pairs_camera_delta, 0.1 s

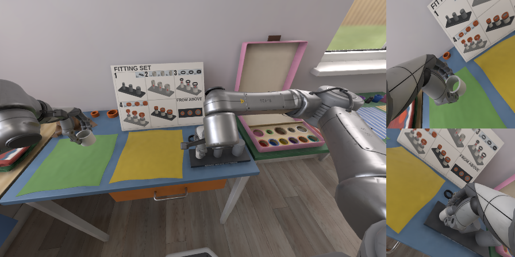R 28 85 550, -3 73 69, -14 -68 72, 22, tips 15 31 134, 26 70 135, 6 68 135, -12 47 60. L -403 23 520, 0 74 67, 14 66 -74, 41, tips 14 -21 134, 26 -79 135, 7 -77 135, -11 -47 60. Base. Head -8 42. Camera 1243, 0 -74 -67

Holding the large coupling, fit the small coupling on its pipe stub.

R: position x=+0 y=-2 z=-2 grip=-15 thumb thumb_x=+2 thumb_y=+31 thumb_z=-12 index index_x=-3 index_y=-18 index_z=-6 middle middle_x=+0 middle_y=-11 middle_z=-5 ring ring_x=+0 ring_y=+0 ring_z=+0 | L: position x=+0 y=+0 z=+0 grip=-15 thumb thumb_x=-3 thumb_y=-22 thumb_z=-5 index index_x=-3 index_y=+12 index_z=-2 middle middle_x=+0 middle_y=+8 middle_z=-2 ring ring_x=+0 ring_y=+0 ring_z=+0 | head pan=+0.1 tilt=-0.1
